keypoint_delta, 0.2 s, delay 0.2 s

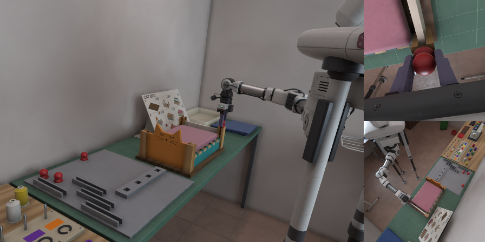R 271 394 1421, 0 100 -1, 49 0 87, 32. Base. Camera 1318, 3 27 96, 99 -10 0

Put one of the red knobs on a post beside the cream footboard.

R500500500493501487507501514 B500500500
